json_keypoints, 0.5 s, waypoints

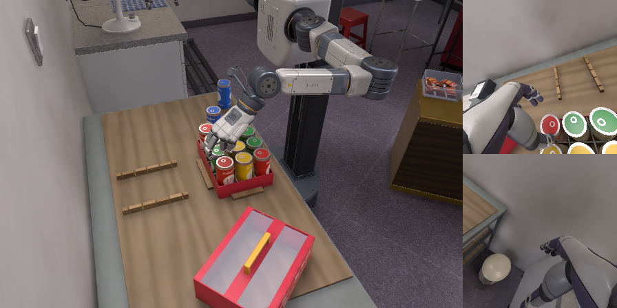R 480 -288 1133, 0 0 -100, 100 0 0, 96, tips 15 -12 123, 21 106 124, 4 106 125, -13 107 122, -28 104 102. L 500 526 1002, 6 -15 -99, -94 -34 0, 63, tips 15 -8 125, 24 -86 126, 6 -86 126, -10 -40 66, -22 -39 59. Camera 736 1254 1649, -26 -71 -66, -94 34 0
{"right": {"points": [480.0, -287.9, 1253.1, 422.0, -287.8, 1133.1, 538.0, -287.9, 1133.1], "thumb": [14.9, -12.0, 123.1], "index": [21.1, 105.6, 124.2], "middle": [3.9, 106.3, 125.3], "ring": [-12.5, 106.7, 121.6], "little": [-28.1, 104.4, 102.2]}, "left": {"points": [493.1, 544.0, 1120.8, 460.6, 512.2, 1002.2, 538.9, 540.6, 1002.3], "thumb": [15.1, -7.8, 124.6], "index": [23.8, -86.3, 125.6], "middle": [6.3, -85.8, 125.5], "ring": [-9.8, -40.1, 65.8], "little": [-21.5, -39.0, 59.2]}}

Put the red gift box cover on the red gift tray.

{"right": {"points": [479.8, -288.0, 1253.2, 421.8, -287.9, 1133.2, 537.8, -288.0, 1133.2]}, "left": {"points": [479.7, 638.0, 1119.7, 477.5, 587.6, 1003.1, 527.1, 654.2, 1003.0], "thumb": [15.1, -7.6, 124.6], "index": [23.7, -86.3, 125.5], "middle": [6.3, -86.4, 125.5], "ring": [-9.8, -40.0, 65.8], "little": [-21.3, -39.0, 59.2]}}
